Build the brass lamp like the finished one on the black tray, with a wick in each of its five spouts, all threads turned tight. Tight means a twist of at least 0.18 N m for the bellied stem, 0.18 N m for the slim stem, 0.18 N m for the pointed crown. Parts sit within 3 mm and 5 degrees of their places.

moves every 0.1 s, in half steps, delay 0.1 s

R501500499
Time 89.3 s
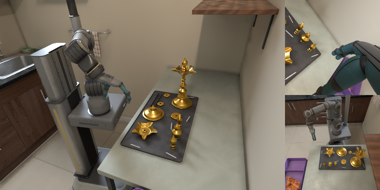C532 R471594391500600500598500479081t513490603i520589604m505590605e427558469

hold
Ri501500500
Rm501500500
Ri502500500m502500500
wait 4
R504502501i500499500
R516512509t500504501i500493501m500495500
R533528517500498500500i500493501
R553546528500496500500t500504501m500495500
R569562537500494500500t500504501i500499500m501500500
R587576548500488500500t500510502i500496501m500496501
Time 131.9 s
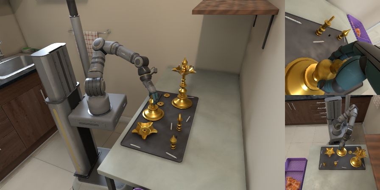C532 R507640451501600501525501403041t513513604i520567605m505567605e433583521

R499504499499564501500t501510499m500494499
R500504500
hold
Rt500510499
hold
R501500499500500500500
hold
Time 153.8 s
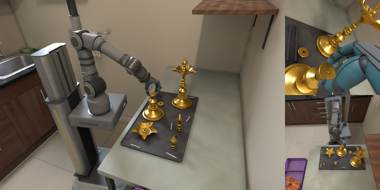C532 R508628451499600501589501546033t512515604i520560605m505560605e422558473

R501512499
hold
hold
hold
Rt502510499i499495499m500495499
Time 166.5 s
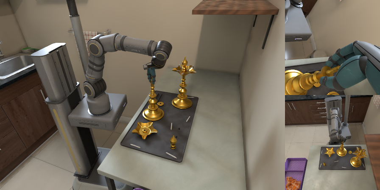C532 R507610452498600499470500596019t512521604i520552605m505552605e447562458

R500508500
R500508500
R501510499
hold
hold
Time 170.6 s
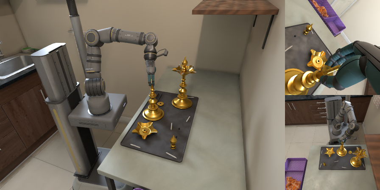C532 R507612451501600500462500407019t514522605i520554606m506553606e438564496

R500500503501600501500
hold
R500500503501520501500
hold
hold
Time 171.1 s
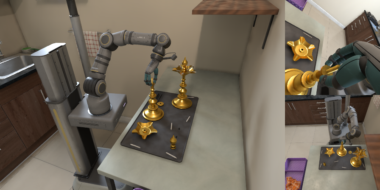C532 R507612451500600499426500433019t515522605i520554606m506553606e451570498

R501498501
R501498499500500500500t499510497
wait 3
R501498499500500500500
hold
hold
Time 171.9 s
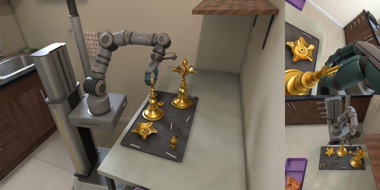C532 R507612451500600498425499434019t514521604i520553606m506553606e451570499

hold
R501500501504488501500t500508498i499495498m499494497
R503500503506472503500t500503499i500498499m500498499
R503498503504434501500t500499500i500501500m500501500
R503498503501396501500i500501500m501502500
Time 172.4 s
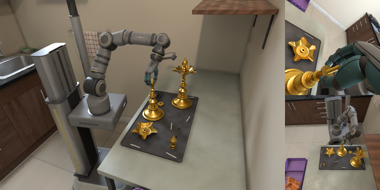C532 R507612451500600500431500428020t514521604i520554605m505553605e450569498

R503498503501370501500t500498500i500501500m500502500e370456472
R504500501501362501500t500497500i500501500m500502500
R504500501500358503500t500497500i499502500m500502500e377490494
R503500500501354501500t500499500m500502500
R500500500500352500500
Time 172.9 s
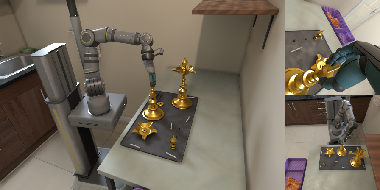C532 R507612452499600501525501403028t514518604i520558606m506558606e422563495

R501498499500352500500
R501500499499352499500m501499499
R501500499499352499500m501498499
R500502497500352500500
R501502496500352500500
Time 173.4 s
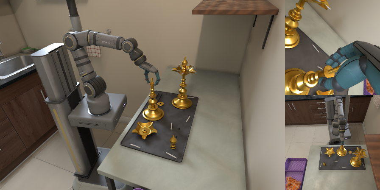C532 R507612452499600501597501476028t514518604i520559606m506559606e407561480

R501502496500352500500m500498499e548482422
R503500497500352497500
R503498497500352497500m499498500
R503498497500352497500m499499500
R501500499501352499500t499501500i500501499m499503500
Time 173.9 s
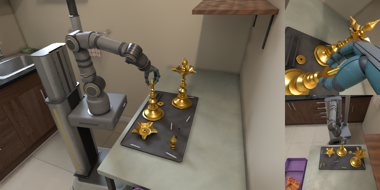C532 R507612452499600500575501566027t514518604i520559606m506557605e418558468

R501502499501352499500m500503500
R500502500503352500500
R499500499501354501500
R499500499501390501500
hold
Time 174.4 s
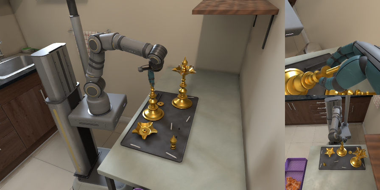C532 R507612452500600500471500596028t513519604i520559605m506559605e449562464

R500500500501478501500t499501500
R500500500500494500500t499502500
R501500499
hold
hold
R500500500500504500500t499500500i500497500m500496500
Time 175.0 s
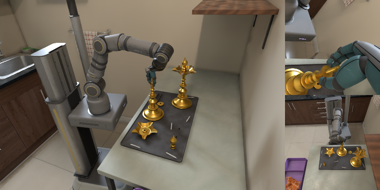C532 R507612452500600500462500592028t513519605i520560605m506559605e451563464

R500500500500508500500
R499500499500522500500i500497500
R500500497500540500500t500503500i500501501m499500500
R499498499500578500500t500507499i500499500m500499499
R500498500500612500500t501511498i500498500m500497499
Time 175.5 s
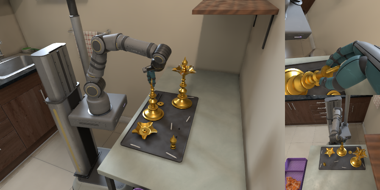C532 R507612452500600500482500598024t512520605i520558605m505556605e447561464

R500498500500638500500t501511498i500496499
R500498500500648500500t502512497i500496499m500496499
R499498501500650500500i500496499m499495499
R499498501501650499500
R500498503501650499500
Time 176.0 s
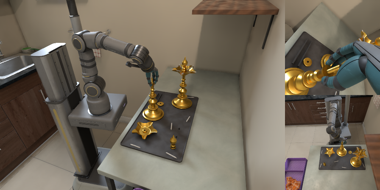C532 R507612451498600500575501566020t510523604i520555605m505555605e421558467

R500498503500652497500t504510498m500495498
R500498503499652499500e436520583
R500496503499650499500
R501498501499650499500
R501498501497650500500
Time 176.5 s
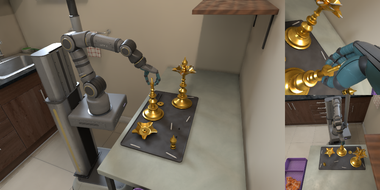C532 R507612451499600501593502464020t510524604i520556605m505556605e408562483

R501498501497652500500
R501500501497652500500e588504558
R503500500497652500500
R503500500497650500500
R503498500497638500500e615492468
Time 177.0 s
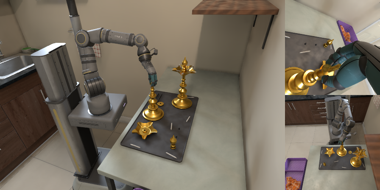C532 R507613451499600501511501401019t511524604i520556605m505556605e425562493

R501496499499624499500
R500496500500618500500
R500498500500626500500
R501500499501624501500
R501500499501588501500i498494499m500494498
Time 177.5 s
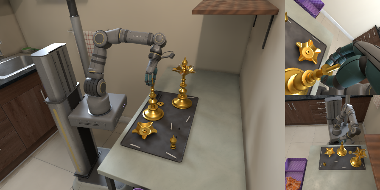C532 R507612452500600500427500431019t512524604i521556605m505555605e449568496

R501500499501544501500
hold
Rt501508498i499495498m500495498
Rt501507498
Rt501506499i500496499m500496499
R500498497500494500500t500503500i500498500m500498500
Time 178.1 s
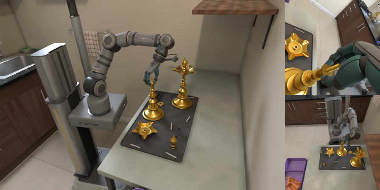C532 R507612452500600500415500447019t512523604i520556605m505554604e455571496

R500498497500484500500t500501500i500500501m500501500
R500498497500448500500t500499500i499501500m500501500
R500498497500406500500t500499500i499502500m500502500e406450475
R500498497501378499500t500498500i500502500m500502500e376442463
R501502499501370501500i500502500e376462486
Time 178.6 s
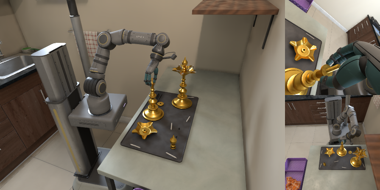C532 R507612451500600500438500422023t512521605i519558606m505556605e448567496

R504504498501368501500e384488512
R503502500500362500500
R501498501501356499500m500501500
R500496500500352497500
R501496499500350497500
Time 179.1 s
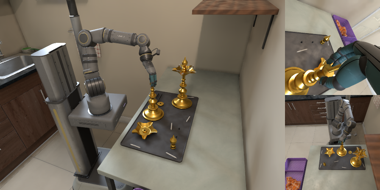C532 R507613451499600501542502409026t512520605i519560606m505558605e418563494

R501496499499350499500
R501498499499350499500
R501500499499350499500
R501502496500350500500e510482405
R501500496500350500500m500499500
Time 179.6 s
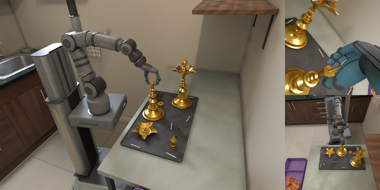C532 R507612452499600501599501484027t512520605i519560606m505559605e407561480

R501500496501348499500
R503500497500348497500
R503500497501348496500
R503500497500348497500t500499500m500501500
R501500499501348499500
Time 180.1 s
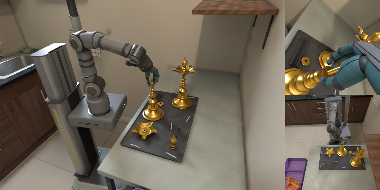C532 R507612452499600500550500587027t513520605i519560606m505558605e429558466

R501500499500350500500
R501500499501368501500
R500500497501412501500
Rt500501499
R499500499
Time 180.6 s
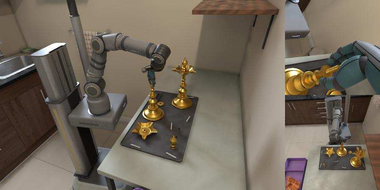C532 R507612452500600500471500596028t512519605i519560606m505559605e449562464

hold
R500500500500500500500
Rt500501500i501498500m500499500
R500500497500502500500
R500500497500506500500t501505499i500497499m500498499
R500498497500518500500t501509499i499496499m500496499
R500498500500534500500t501510498i499496499m500496499
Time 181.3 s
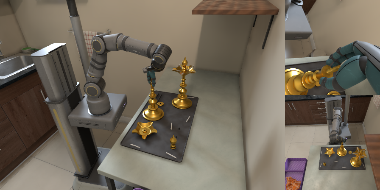C532 R507612451500600500472500596024t513521604i520557605m505558605e449562464

R500498500500568500500t501509498i500496499m500496499
R499500501500604500500t501509498i500496499m500497499
R499500501500632500500i500496499
R500498500500646500500t502509498
R500498500500648500500t503510498m500497500
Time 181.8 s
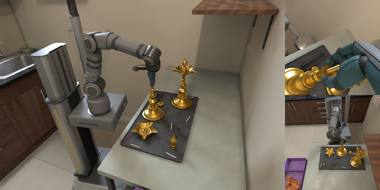C532 R507612451499600500523501597020t511523604i520555605m505555604e438559465

R500498500500648500500e364504531
R500498500501648499500i499496499m500496499
R501498501500650497500
R501498501499650499500
R501498501499648499500
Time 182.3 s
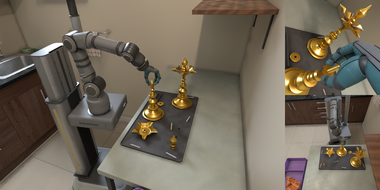C532 R507612451498600501596501526019t511524604i520555605m505555605e412559471

R501498501499648499500
R503500500499648499500e536516602
R503500500497648500500
R501500499497648500500
R501500499497650500500
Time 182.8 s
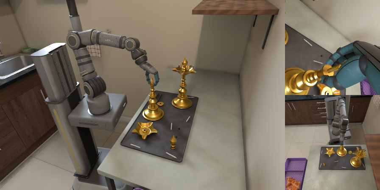C532 R507612451499600501570502428019t512524604i520556605m505556605e412563491

R501500499497650500500e613494499
R501500499497640500500
R501498499499628499500
R500498497499622499500
R500500497500628500500
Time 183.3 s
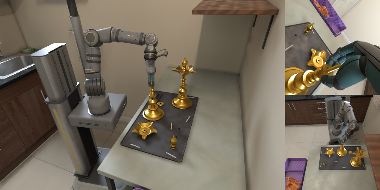C532 R507612451500600500466500406019t513524604i520556605m505556605e439563493

R500502497501622501500
R500502497501586501500
R500500497501544501500
hold
hold
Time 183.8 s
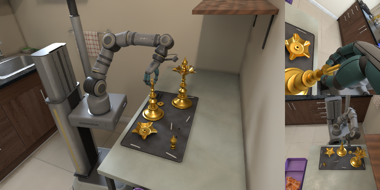C532 R507613451500600500416500445019t513524604i520556605m505555605e455571497

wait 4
R497500497
hold
hold
R498500496500492500500t502508498
R500500497500476500500t501504499i500498499m500499499
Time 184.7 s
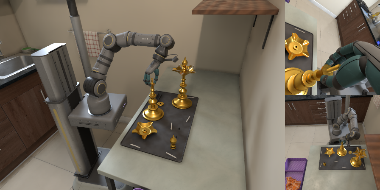C532 R507613451500600500416500446019t513523604i520555605m505555604e455571497

R500498497500440500500t499500500i500501500m500501500e440468491
R500498497500402500500t500499500i500502500m500502500
R500500497500376500500t499499500i500502500m500502500e376448474
R500502497500368500500t500499500i500502500m500502500e375468496
R501502499500366500500i500501500e379486510
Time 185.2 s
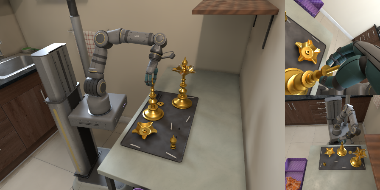C532 R507612451500600500458500409024t514520604i520557605m505556604e437563494

R501500501500364500500
R501498501500362500500t499501499i500499500
R500496500500360500500t499500499
R501496499501360499500t499499500i500500501m500501501
R501496499501360499500
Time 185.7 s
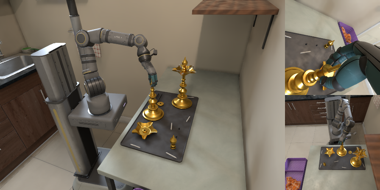C532 R507613451499600501553501415025t513521604i520558605m505558604e414563492

R501498499500360497500i500501500
R501500496499362499500
R501502496499362499500
R501502496500360500500
R503500497500360500500
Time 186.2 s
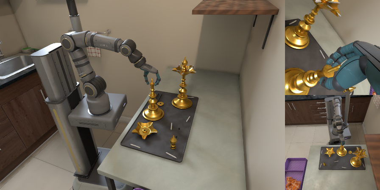C532 R507612451499600501600501499027t513519604i520559605m505559605e409560473

R503500497500360497500
R503500497500360497500
R500500497500360497500
R501500499501360499500
R501500499501360499500
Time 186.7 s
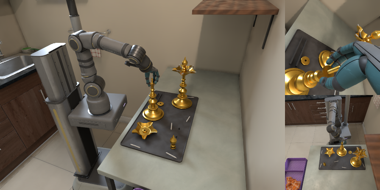C532 R507613451499600500562501579027t513519604i520559605m505559605e425558466

R501500499501360501500
R499500499501364501500
R499500499501400501500
hold
hold
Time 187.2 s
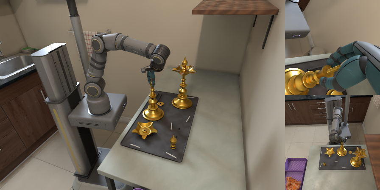C532 R507613451500600500466500594027t513519604i520559605m505559605e451563465

R499500499500496500500
hold
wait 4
R501500501
hold
hold
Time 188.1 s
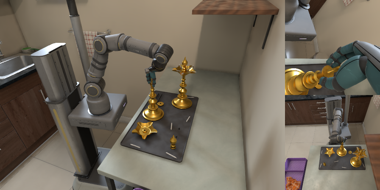C532 R507613451500600500462500593027t513519604i520559605m505559605e451563465

hold
R501498499500502500500i500499500m500497500
R501498499500506500500t500502500i499500500m500499500
R501500499500520500500t500506499i499498500m500497499
R500500500500540500500t501510498i499496499m500496498
R499500499500578500500t501511497i500495499m500496498
